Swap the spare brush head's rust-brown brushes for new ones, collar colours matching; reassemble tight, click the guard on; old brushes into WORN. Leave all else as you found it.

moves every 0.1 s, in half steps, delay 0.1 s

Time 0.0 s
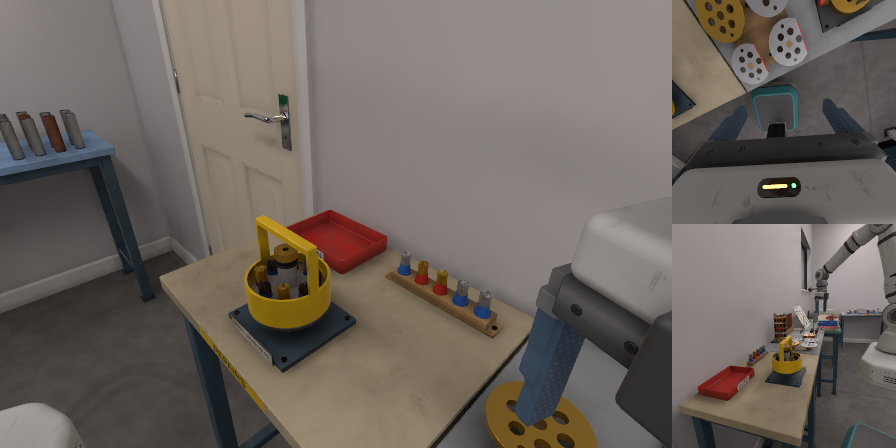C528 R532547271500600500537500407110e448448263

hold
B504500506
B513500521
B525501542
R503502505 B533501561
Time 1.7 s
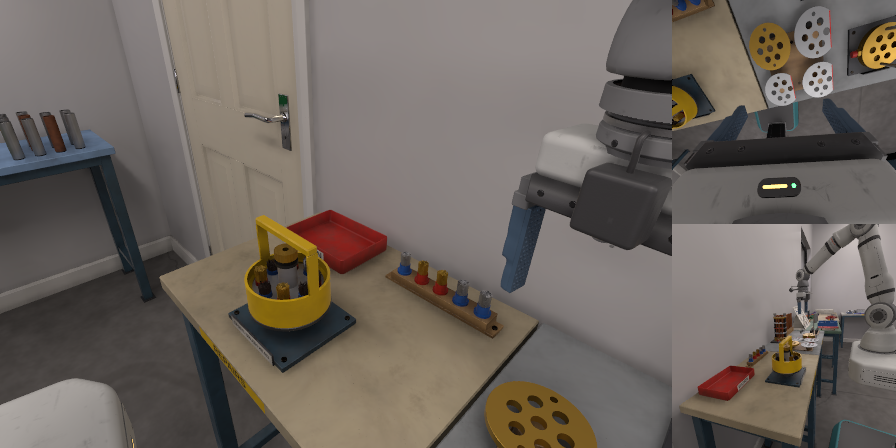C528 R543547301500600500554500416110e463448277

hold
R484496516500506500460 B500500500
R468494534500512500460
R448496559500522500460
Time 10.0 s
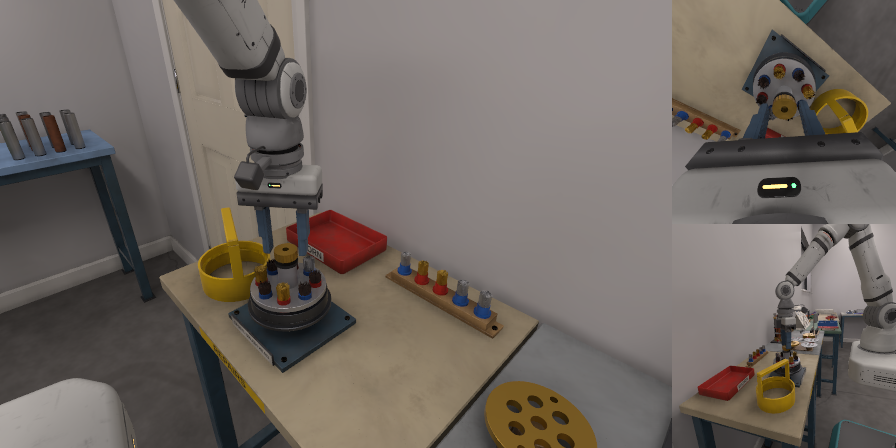C528 R479576372500600501401500514043e454454307

hold
hold
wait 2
R500500500500500500460
R500500500500500500460
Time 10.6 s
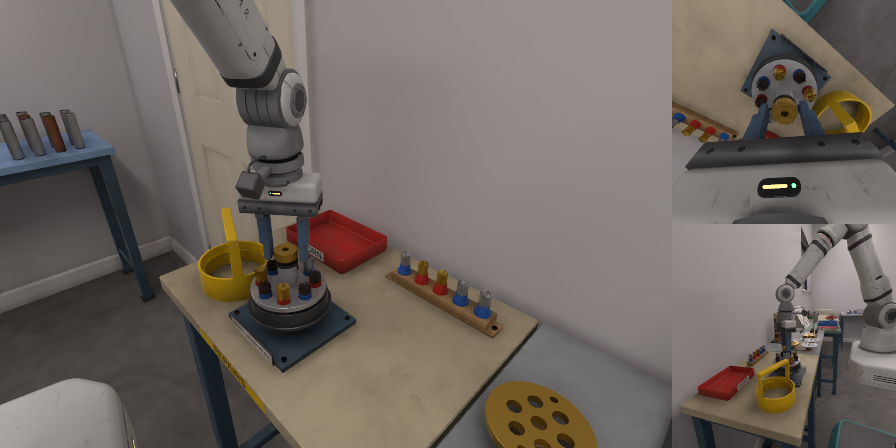C528 R479578372500600501401500514043e454454309

R500500500500500500460
R502498499500500500465
R502498499500492500500
R502498499499454498500
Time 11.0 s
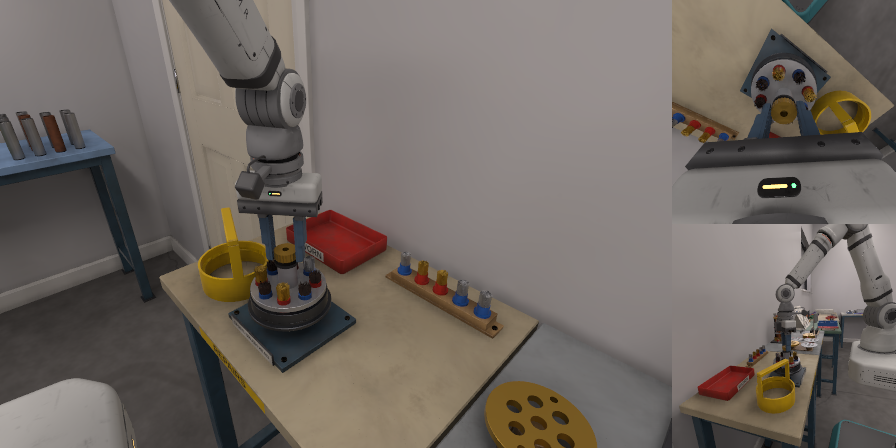C528 R479578372500600500401500514035e454454309

R502498499499412498500
R502498499499388498500
R502498499499382498500
R502498499499380498500
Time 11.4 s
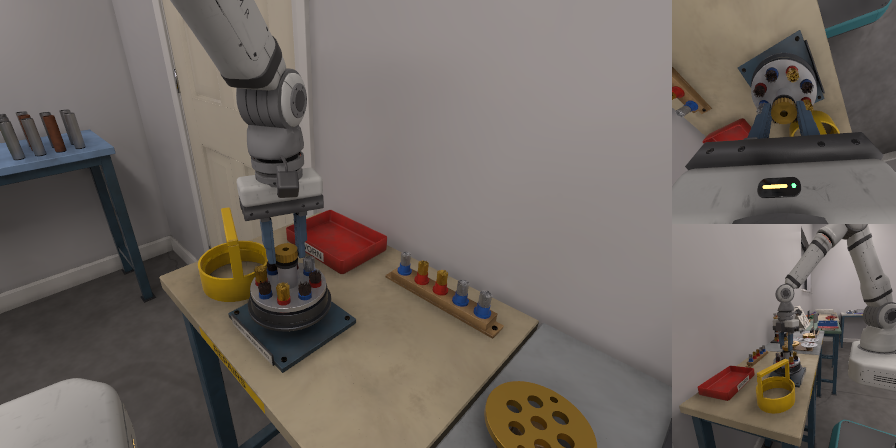C528 R479578372500600500410500455035e455454309

R502498499499380498500
R500498500500380497500
R500498500500382497500
R500498500502382499500
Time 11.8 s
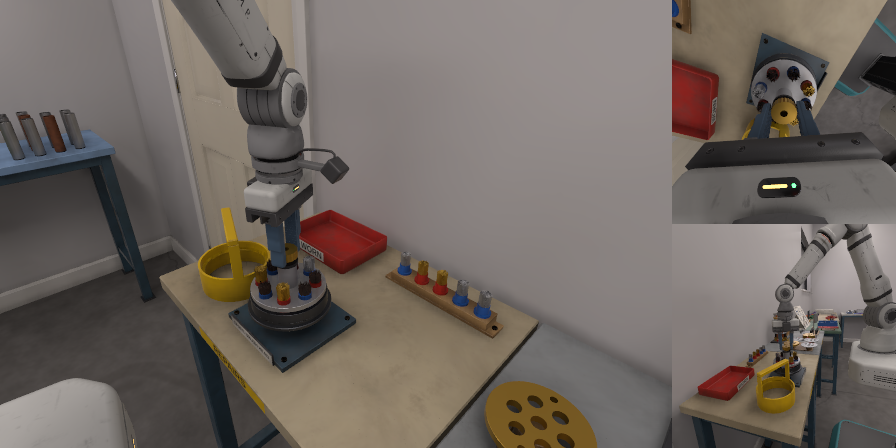C528 R479578372500600500473500404035e455455309

R499498498500382500500
R499498498500380500500
R500498497500380500500
R500498497500380500500
